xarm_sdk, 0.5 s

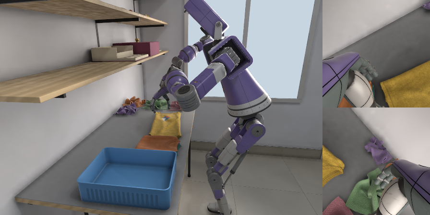R 419 -366 178, -12 -10 -99, 97 20 -14, 69, tips 14 5 125, 21 89 125, 4 89 125, -13 89 122. L 403 130 172, -13 -3 -99, -97 -19 14, 70, tips 14 -5 124, 21 -89 125, 4 -89 125, -13 -90 122. Base. Camera 227 1278 569, 15 -94 -32, -99 -14 -3
right.set_servo_cartesian([419.0, -365.7, 178.4, -171.8, 4.2, 102.4])
right.set_gripper_position(613)
right.move_thumb(14.5, 4.7, 124.6)
right.move_index(21.4, 88.9, 125.5)
right.move_middle(3.9, 89.0, 125.4)
right.move_ring(-12.6, 89.3, 121.9)
left.set_servo_cartesian([402.6, 129.7, 172.3, 172.1, -0.2, -78.6])
left.set_gripper_position(617)
left.move_thumb(14.4, -4.6, 124.4)
left.move_index(20.7, -89.2, 125.3)
left.move_middle(3.8, -89.4, 125.4)
left.move_ring(-12.6, -89.9, 121.6)
base.move(0.0, 0.0, 0.0)

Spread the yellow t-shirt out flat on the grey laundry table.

right.set_servo_cartesian([403.3, -364.0, 129.2, -170.4, -4.1, 105.5])
right.set_gripper_position(611)
right.move_thumb(14.6, 4.8, 124.6)
right.move_index(21.3, 88.7, 125.5)
right.move_middle(3.9, 89.2, 125.4)
left.set_servo_cartesian([402.8, 129.6, 173.3, 172.2, -0.2, -78.6])
left.set_gripper_position(620)
left.move_thumb(14.5, -4.4, 124.4)
left.move_index(20.7, -89.4, 125.3)
left.move_middle(3.9, -89.6, 125.4)
left.move_ring(-12.5, -90.1, 121.6)
base.move(-0.1, 0.1, 0.0)
